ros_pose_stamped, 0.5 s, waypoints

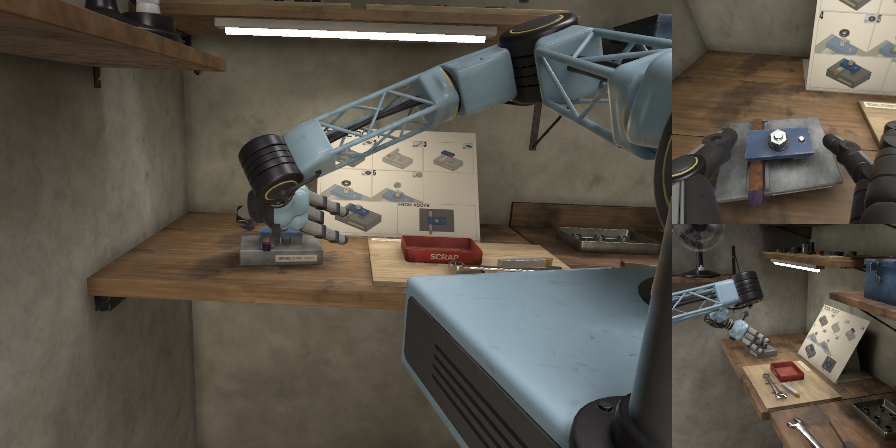R 804 254 77, 82 -18 -54, -22 -98 0, 113, tips 0 -74 176, 30 123 158, 0 63 178, -30 123 159. Base. Camera -181 380 326, 94 -23 -24, -23 -97 4
pose: {position: {x: 0.8040, y: 0.2544, z: 0.0766}, orientation: {x: 0.872, y: -0.096, z: 0.477, w: 0.051}}
gripper: {position: 0.1134}
thumb: {thumb_x: 0.0000, thumb_y: -0.0741, thumb_z: 0.1759}
index: {index_x: 0.0303, index_y: 0.1235, index_z: 0.1582}
middle: {middle_x: 0.0000, middle_y: 0.0626, middle_z: 0.1777}
ring: {ring_x: -0.0303, ring_y: 0.1228, ring_z: 0.1588}
base: {forward: 0.0000, left: 0.0000, turn_left: 0.000}

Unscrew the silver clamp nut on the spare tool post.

pose: {position: {x: 0.8078, y: 0.2546, z: 0.1144}, orientation: {x: 0.923, y: -0.042, z: 0.383, w: 0.015}}
gripper: {position: 0.0772}
thumb: {thumb_x: 0.0000, thumb_y: -0.0579, thumb_z: 0.1758}
index: {index_x: 0.0303, index_y: 0.1243, index_z: 0.1571}
middle: {middle_x: 0.0000, middle_y: 0.0400, middle_z: 0.1778}
ring: {ring_x: -0.0303, ring_y: 0.1242, ring_z: 0.1575}
